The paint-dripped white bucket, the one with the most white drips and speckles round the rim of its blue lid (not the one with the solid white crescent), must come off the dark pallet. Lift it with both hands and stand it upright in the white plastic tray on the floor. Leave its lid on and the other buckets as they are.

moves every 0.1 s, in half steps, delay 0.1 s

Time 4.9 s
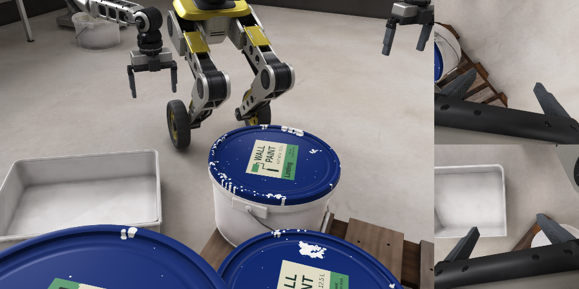C533 R447623513500600500593500536110e388560553 L624588513500600500594500535110e631535585

hold
R500504500 L500504500
R500514500e500514500 L500514500e500514500
R500522500e500524500 L500524500e500524500
R500520500e500522500 L500520500e500522500
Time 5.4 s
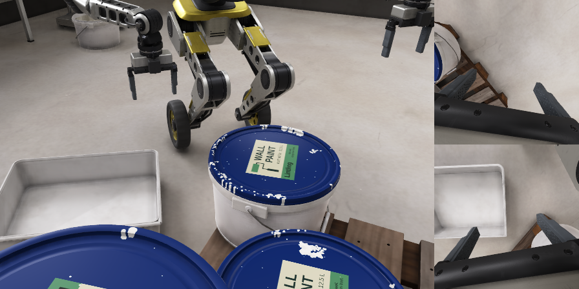C533 R447626513500600500593500535110e388562553 L624591513500600500593500535110e631538585

hold
hold
hold
hold
R499504498 L496506498499498503500
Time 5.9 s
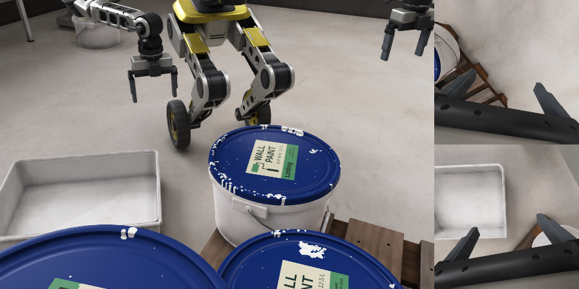C533 R447627513500600500593500536110e388563553 L624592513500600500593500536110e631539585

R501512497 L489512495496494505500
R501520494500502500500 L481522489492488510500
R499528491500504500500 L473530484489482517500
R498536489500504500500 L466538482487478520500
